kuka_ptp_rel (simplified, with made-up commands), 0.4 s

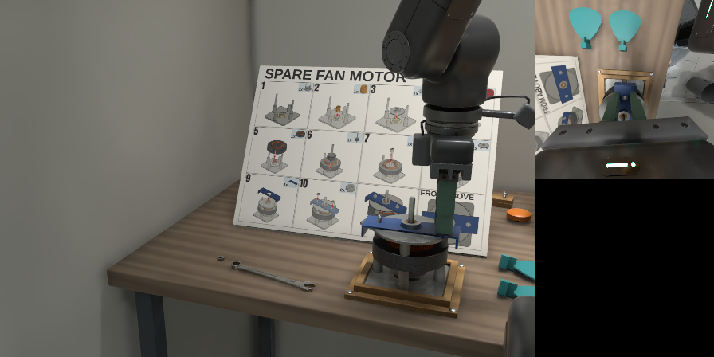R joints -52 31 118 0 30 133, 305 214 100, 0 0 -100, -99 -15 0, 19. Torso joints 527. Base. Camera -423 157 383, 88 37 -30, 38 -92 -2

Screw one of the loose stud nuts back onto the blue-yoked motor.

PTP_REL {A1 -0.18, A2 0.02, A3 0.07, A4 -0.43, A5 0.03, A6 -47.22}
